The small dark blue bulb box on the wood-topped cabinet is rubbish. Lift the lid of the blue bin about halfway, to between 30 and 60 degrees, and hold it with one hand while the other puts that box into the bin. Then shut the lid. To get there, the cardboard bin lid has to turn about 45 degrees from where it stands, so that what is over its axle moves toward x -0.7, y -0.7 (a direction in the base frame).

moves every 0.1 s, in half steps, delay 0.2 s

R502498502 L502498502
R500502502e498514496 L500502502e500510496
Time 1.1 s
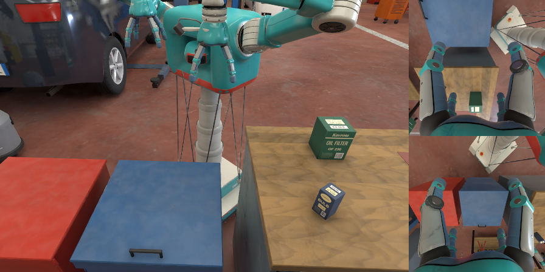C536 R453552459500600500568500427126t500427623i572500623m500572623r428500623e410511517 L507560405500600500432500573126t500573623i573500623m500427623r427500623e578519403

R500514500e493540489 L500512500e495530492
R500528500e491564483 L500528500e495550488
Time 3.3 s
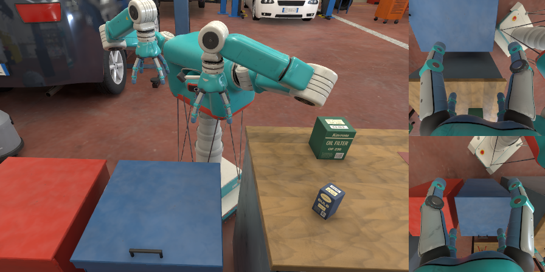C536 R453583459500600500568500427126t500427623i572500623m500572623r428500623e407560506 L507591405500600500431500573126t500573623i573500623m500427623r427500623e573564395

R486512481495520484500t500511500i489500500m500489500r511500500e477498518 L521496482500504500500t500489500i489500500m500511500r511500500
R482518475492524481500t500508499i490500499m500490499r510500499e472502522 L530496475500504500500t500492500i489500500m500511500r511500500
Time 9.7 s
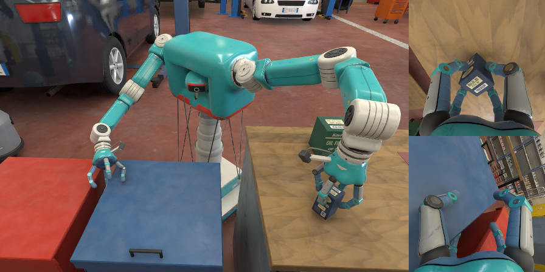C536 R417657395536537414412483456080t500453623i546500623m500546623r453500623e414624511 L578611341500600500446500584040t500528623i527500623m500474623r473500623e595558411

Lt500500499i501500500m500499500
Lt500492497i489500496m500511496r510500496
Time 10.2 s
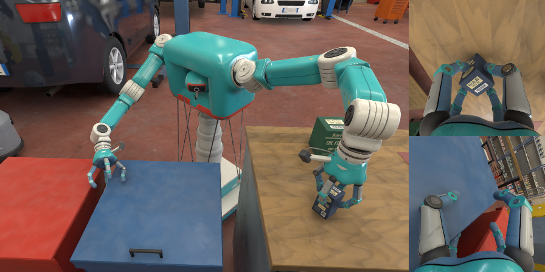C536 R417657395535537414412483456080t500453623i546500623m500546623r453500623e414624511 L578611341500600500446500584036t500525623i525500623m500476623r476500623e595558411

R504480504488500501500r501500499 L488470501
R506476505486498501500r503500499 L480464498
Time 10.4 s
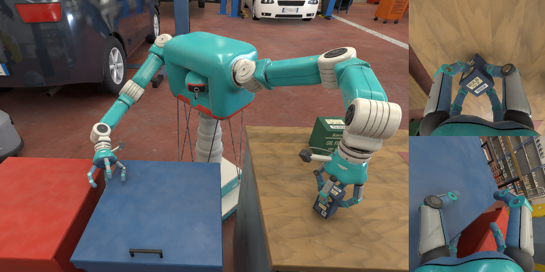C536 R417656395536536414412482456080t500453623i546500623m500546623r452500623e414625511 L577610341500600500446500584033t500524623i524500622m500477623r477500622e595558411

R508474505484498501500r504500499 L471464494
R509468507480500502500r508500500 L461466495502500502500
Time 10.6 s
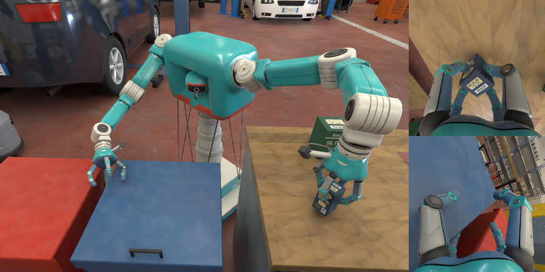C536 R417655395535533413412480457080t500453623i546500623m500546623r450500623e414626512 L576607341500600500446500584033t500524623i524500622m500477622r477500622e595558411

R511464511476502504500r513500500 L457470495
R509460511475502508500r519500501 L453472494502500504500
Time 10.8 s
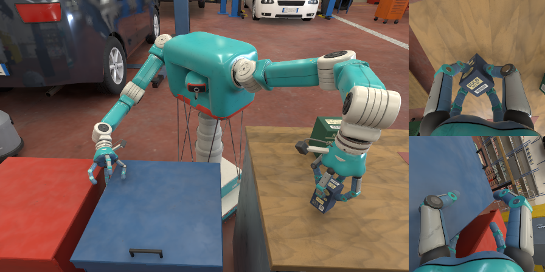C536 R418652396536527411412477458080t500453623i546500623m500546623r442500622e414630515 L572603340500600500445500584033t500524623i524500622m500477622r477500622e592560408

R509456513475502510500r526500501 L452476496502500506500
R509456515475502510500r530500501 L452480496505500508500
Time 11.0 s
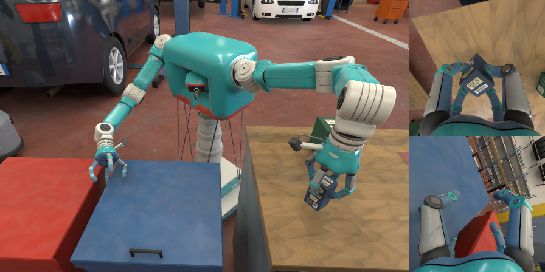C536 R419650397535520408412472461080t500453623i546500623m500546623r436500621e415633518 L566600339499600501445499584033t500524623i524500622m500477622r477500622e589563405

R507458515475502510500r533500500 L449484494505500508500
R507458517476502506500r534500498 L449488494505500508500
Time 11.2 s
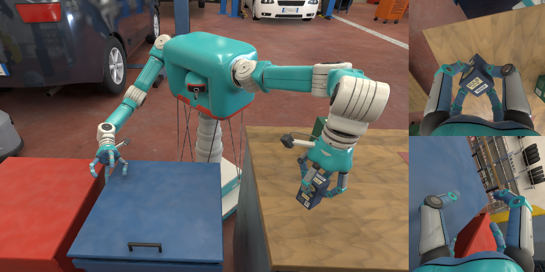C536 R419647398533513407413465465080t500453623i546500623m500546623r437500621e416637520 L561598338497600503445496584033t500524623i524500622m500477622r477500622e586565402

R508458519476500504500r535500497 L450492496505500510500e464506477
R510460519474500504500r535500496 L450496498505500512500
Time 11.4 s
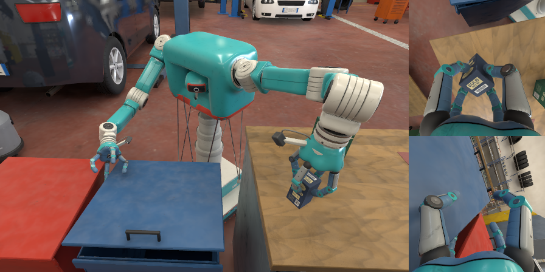C536 R419644400532505405414460469080t500453623i546500623m500546623r440500622e418639522 L555597337494600505446493584033t500524623i524500622m500477622r477500622e582566399

R510460521474500502500r534500495 L448498498507500511500
R510462523474498502500r533500495 L450502498507500509500
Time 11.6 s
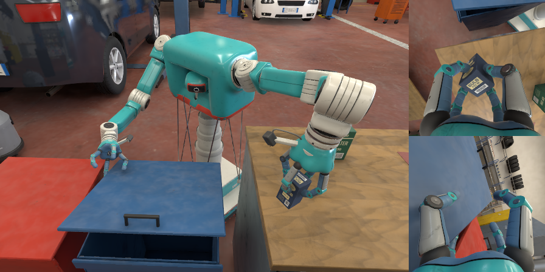C536 R419642401532500405414457471080t500453623i546500623m500546623r444500622e419641523 L550597336491599506446490583033t500524623i524500622m500477622r477500622e580567398

R512464523474498502500r533500495 L450504498505502510500
R512466523476498500500r532500494 L454508498505500510500
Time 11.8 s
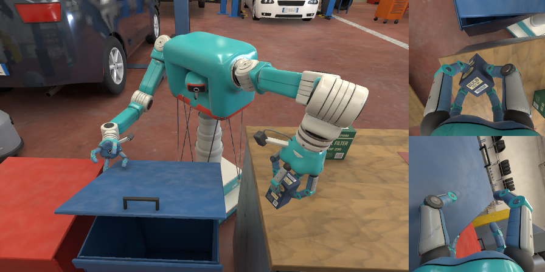C536 R419639404531489406415453477080t500453623i546500623m500546623r449500622e423644524 L543597336486599510446484583033t500524623i524500622m500477622r477500622e574568395

R510468523478498500500 L458510499505500510500
R512472519480498502500 L462512501505500508500
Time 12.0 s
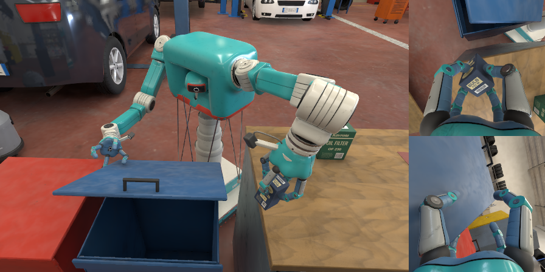C536 R419637405531483407415451480080t500453623i546500623m500546623r452500623e424645525 L538598335484598511447482583033t500524623i524500622m500477622r477500622e572569394

R511474517484498501500 L470510502502500506500
R511478513488498499500r523500495 L482508503502500506500
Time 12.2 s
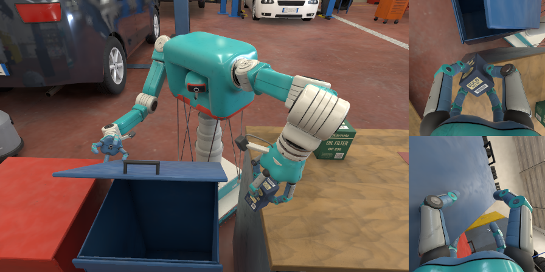C536 R419634408531475408415450485080t500453623i546500623m500546623r457500623e428647525 L532600335480597514448478582033t500524623i524500622m500477622r477500622e568571392

R509482509492498501500r521500496 L490504503
Rr519500496
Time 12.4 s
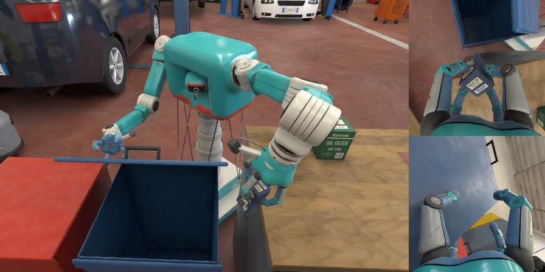C536 R419633409531472409415449487080t500453623i546500623m500546623r459500622e428647525 L530601335478597514448476582033t500524623i524500622m500477622r477500622e567571392

Rr518500497 L500496504
Rr517500497
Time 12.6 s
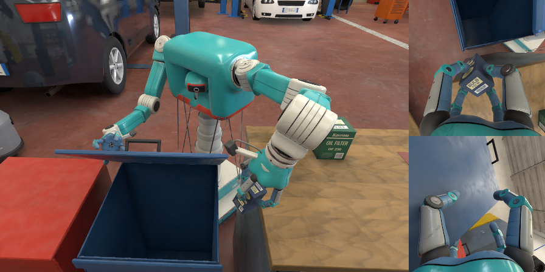C536 R419632410531469410415448488080t500453623i546500623m500546623r460500622e429648525 L528603335477596515448475582033t500524623i524500622m500477622r477500622e567572391

Rr516500498
R508488503r515500498
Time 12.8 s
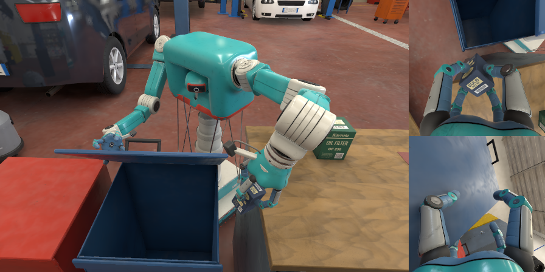C536 R419632410532469410415448488080t500453623i546500623m500546623r460500622e429648525 L528603335477596515448475582033t500524623i524500622m500477622r477500622e567572391

Rr514500498
R508488503r513500498 L504494504
Rr512500499
R508488503498500500500r511500499 L504494504
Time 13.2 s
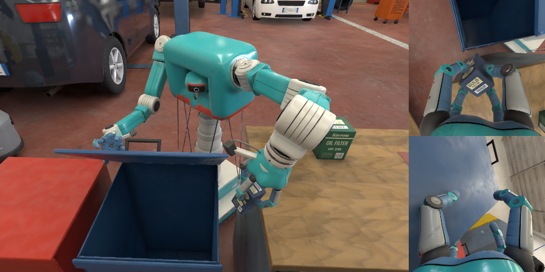C536 R419632410532469410415448488080t500453623i546500623m500546623r459500623e429648525 L528602335477596515448475582033t500524623i524500622m500477622r477500622e567572391

Rr510500499
Rr510500499
Rr509500499
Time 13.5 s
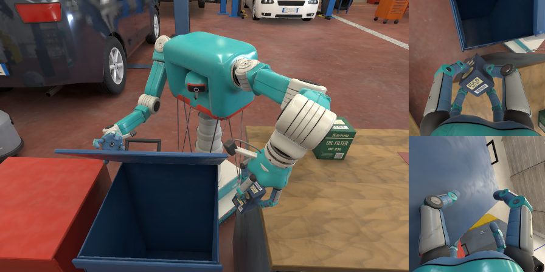C536 R419632410532469410415448488080t500453623i546500623m500546623r458500623e429648526 L528602335477596515448475582033t500524623i524500622m500477622r477500622e567572391

Rt500503500i496500500m500496500r508500500 L496500502500500502500
Rt500512498i482500497m500482497r519500496 L486508503502500504500
R508490501498500502500t500523495i468500491m500468491r533500490 L470522504505500508500
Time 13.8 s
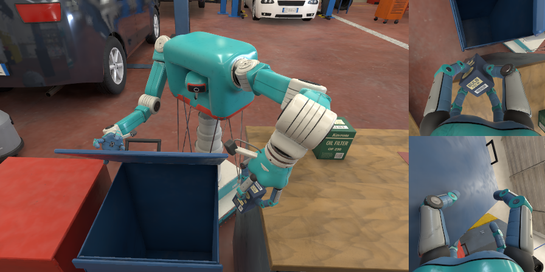C536 R419632410531468410415448489080t500453623i546500623m500546623r457500623e430648526 L528602335477596515448475582033t500524623i524500622m500477622r477500622e567572391

Rt500499500i502500500m500502500r499500500 L456538506507500511500
R510488503498502502500t500492502 L447556508509500515500
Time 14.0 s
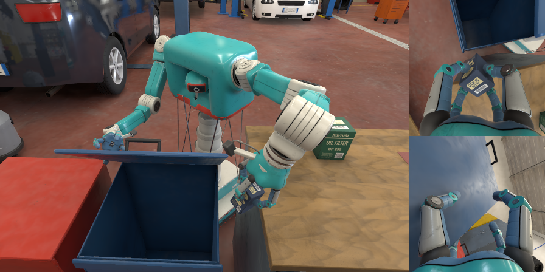C536 R419632410531468410415448489064t500460623i537500622m500537622r457500623e430648525 L526604335475595516449473581033t500524623i524500622m500477622r477500622e566573391

R510488505498502502500 L447570512511500517500
R508494501500502502500r499500501 L449580516511500515500
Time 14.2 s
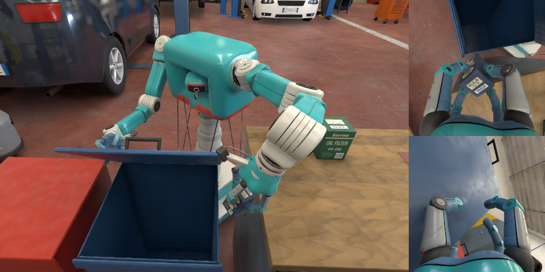C536 R419632410531468410416447489051t500465622i529500621m500529621r459500623e430648526 L520609336471594519450468581033t500524623i524500622m500477622r477500622e564577390

R506496502500502502500t500499500r504500501 L453584518509500515500
R506494503r506500501 L458584522507500511500
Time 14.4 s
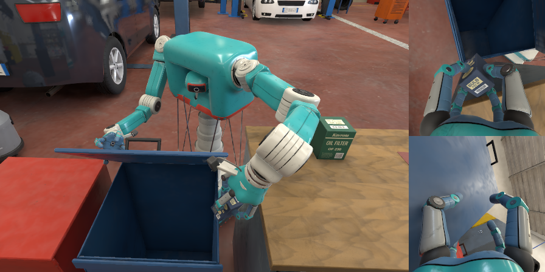C536 R420631410531468410416446491070t500457623i540500623m500540623r452500623e430648526 L516615337466591522452463580033t500524623i524500622m500477622r477500622e564579390

Rr509500500 L462584523505500508500
Rr511500500 L462582523t500477488i467499480m501532480r531499481
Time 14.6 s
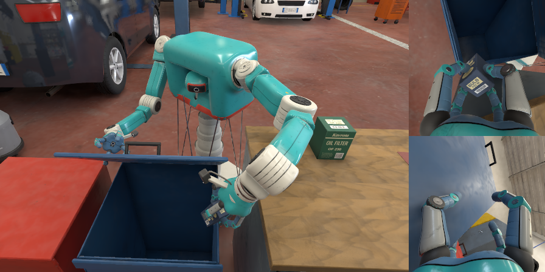C536 R420632410530468410416446491074t500456624i543500623m500543623r449500623e431649526 L509628339460588526455456578033t500524623i524500622m500477622r477500622e563587389

Rr512500500 L466578523i467499480m501532480r531499481
Rr512500500 L468570523t500476486i466499478m501534477r533499479
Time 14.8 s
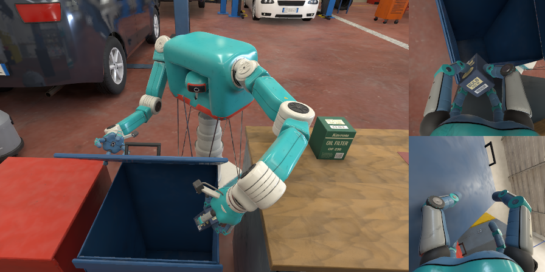C536 R420632410530468410416446492074t500456624i543500623m500543623r449500623e431649526 L505637342459587528456454577033t500524623i524500622m500477622r477500622e563592389

Rr513500500 L472556520i466499478m501534477r533499479
Rr514500500 L477542518i466499478m501534477r533499479
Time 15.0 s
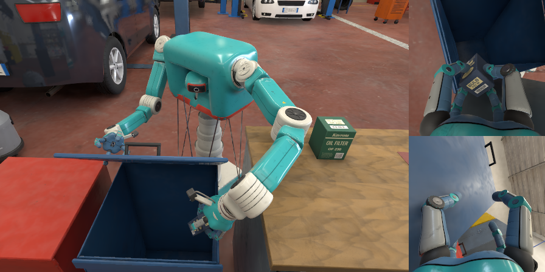C536 R420632410530468410416446492074t500456624i543500623m500544623r450500623e431649526 L501646344459587528456454577033t500524623i524500622m500477622r477500622e562596390

Rr515500500 L485526513t500476487m501534478r533499480
Rr516500500 L495512506i466499478m501534478r533499479
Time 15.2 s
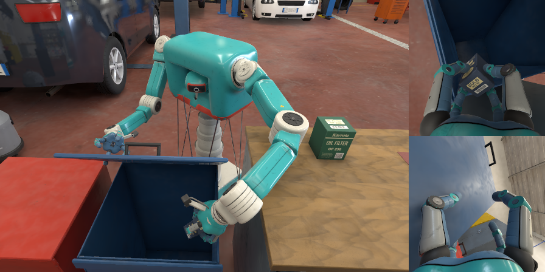C536 R420632410530468410416446492074t500456624i544500623m500544623r451500623e431649526 L498651345459587528456454577033t500524622i524500622m500477622r477500622e562597390

Rr516500499 L498502504i466499478m501534478r533499479
Rr517500499 Li466499478m501534478r533499479
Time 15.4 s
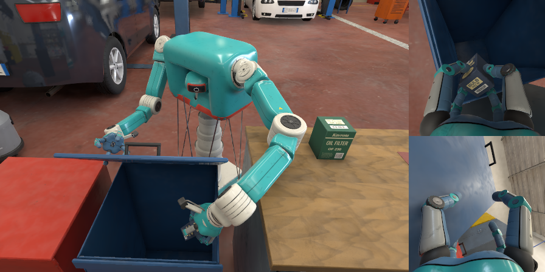C536 R420632410530468410416446492074t500456624i544500623m500544623r452500623e431648526 L496655347459587528456454577033t500524622i524500622m500477622r477500622e561599390

Li466499479m501534478r533499480
Rr517500499 Li466499478m501534478r533499479
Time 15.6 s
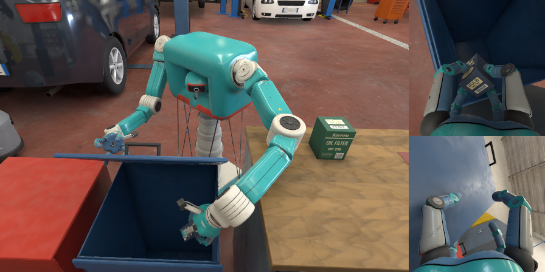C536 R420632410530468410416446492074t500456624i544500623m500544623r453500623e431648526 L496655347459587528456454577033t500524622i524500622m500477622r477500622e561600390

Rr518500499 Li466499478m501534478r533499479
Li466499478m502534478r533499479
Rr519500498 Li466499478m502534478r533499479
Li466499478m502534478r533499479
Rr519500498 Li466499478m502534478r533499479
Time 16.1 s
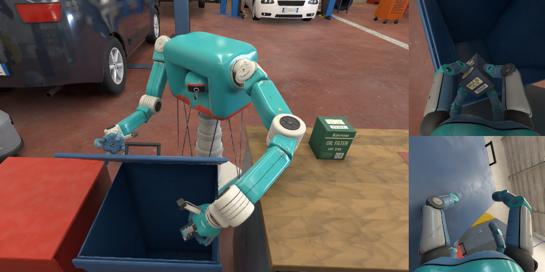C536 R420632410530468410416446492074t500456624i544500623m500544623r454500623e431648526 L496655347459587528456454577033t500524622i524500622m500477622r477500622e561600390

L502494502i466499478m502534478r533499479
Rr519500498 Li466499478m502534478r533499479
L502494504i466499478m502534478r533499479
R508490503500502504500 Li466499478m502534478r533499479
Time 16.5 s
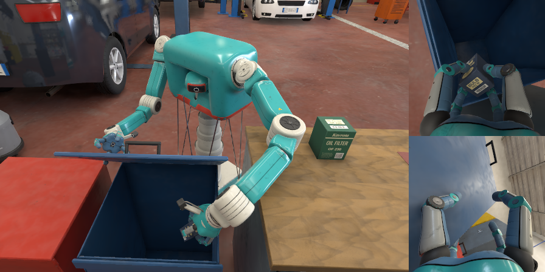C536 R420632410530468410416446492074t500456624i544500623m500544623r455500623e431648526 L496655347459587528456454577033t500524622i524500622m500477622r477500622e561599390

R510490503500504506500 Lt500481491i473499485m501527485r526499486
R510490503500506506500 Lt500493497i490500496m501510496r510500496
R510490503500504506500r518500497 Lt500501500i501500500m500499500r499500500
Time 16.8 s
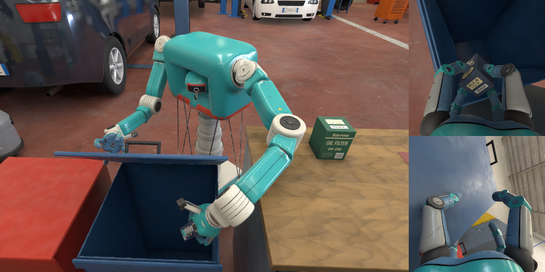C536 R420632410529469410417445493074t500456624i544500623m500544623r456500623e431649526 L496655347459587528456454577033t500524622i524500622m500477622r477500622e561599390

Lt500502500i502500500m500498500r498500500
R508490503500502502500t500499500r520500497 Lt500503500i503500500m500497500r497500500
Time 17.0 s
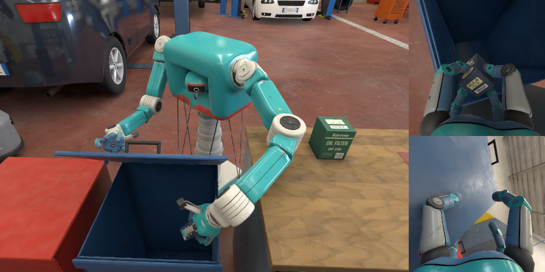C536 R420632410528469409418443494073t500457623i544500623m500544623r455500623e432649526 L496655347459587528456454577034t500524623i525500623m500477623r477500622e561599390

Lt500503500i503500500m500497500r497500500
L502492502t500513500i512500500m500486500r487500500
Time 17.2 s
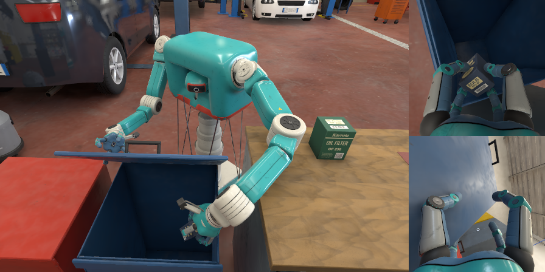C536 R420632410528469409418443494073t500457623i544500623m500544623r455500623e432649526 L496655347459587528456454577038t500526623i527500623m500475623r475500623e561599390

L508480501i512500500r487500500
Rt500498500 L518464499
